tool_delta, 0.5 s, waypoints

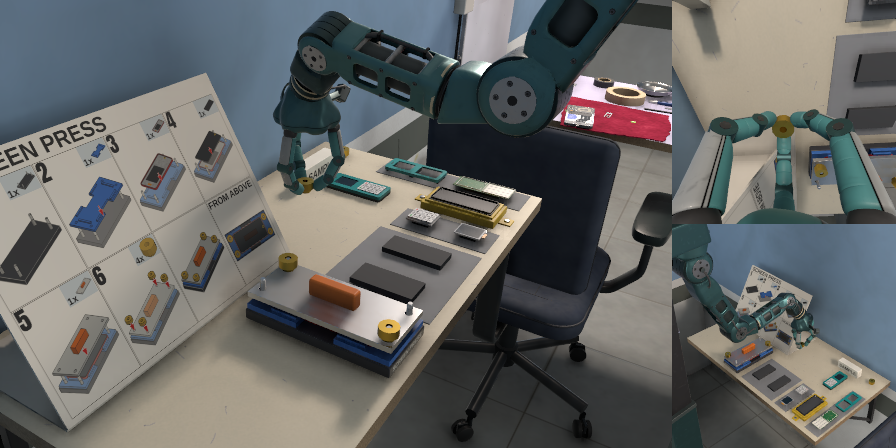R -33 452 935, 0 100 0, 42 0 -91, 21, tips 0 -19 152, 15 9 151, -17 10 152. Base. Camera 1392, 1 49 87, 100 -3 0

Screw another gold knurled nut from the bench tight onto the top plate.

R416619498500500435485t500509496i488493494m512493494
